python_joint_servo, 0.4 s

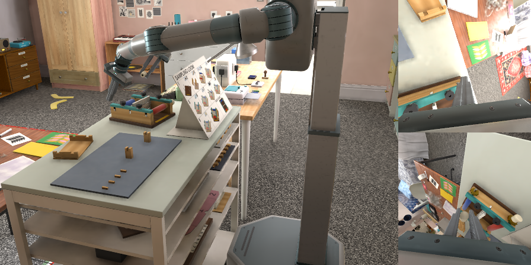R joints 62 39 -61 75 -90 55 101, 799 -194 191, 38 60 -71, -87 -3 -49, 26. L joints 82 10 -102 54 -109 52 -46, 871 48 130, 47 -9 -88, 86 -17 48, 0. Torso joints 855. Base. Camera -112 1664 698, 29 -88 -38, -95 -31 -2
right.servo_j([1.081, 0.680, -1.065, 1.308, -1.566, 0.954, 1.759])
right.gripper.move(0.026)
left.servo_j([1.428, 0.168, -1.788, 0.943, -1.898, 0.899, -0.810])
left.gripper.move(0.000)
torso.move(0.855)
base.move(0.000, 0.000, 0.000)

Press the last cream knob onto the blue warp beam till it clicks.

right.servo_j([0.951, 0.624, -0.996, 1.079, -1.421, 0.879, 1.644])
right.gripper.move(0.000)
left.servo_j([1.396, 0.154, -1.800, 0.917, -1.937, 0.852, -0.789])
